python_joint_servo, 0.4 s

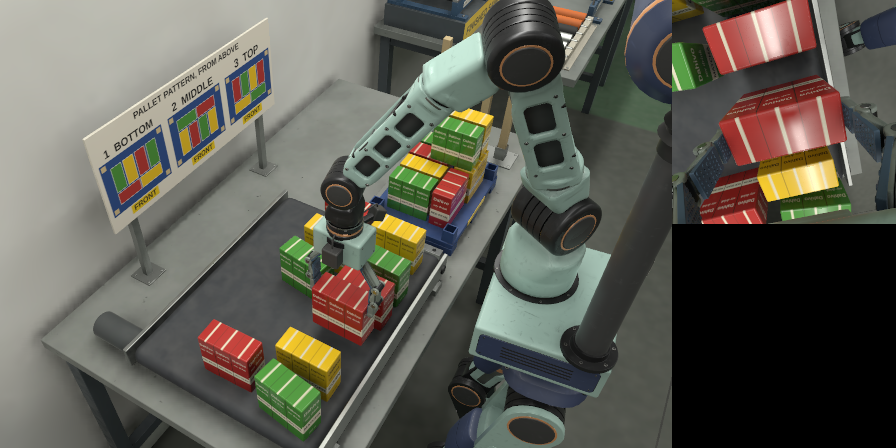R joints -52 19 -33 132 19 34 103, 352 133 147, 0 0 -100, -99 14 0, 114. Torso joints 425. Base. Camera 56 843 1065, 29 -66 -69, -91 -41 0
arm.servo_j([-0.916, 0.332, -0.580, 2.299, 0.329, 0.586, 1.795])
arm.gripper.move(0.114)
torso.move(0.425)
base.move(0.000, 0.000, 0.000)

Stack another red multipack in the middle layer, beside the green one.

arm.servo_j([-0.942, 0.164, -0.697, 2.209, 0.146, 0.812, 1.861])
arm.gripper.move(0.100)
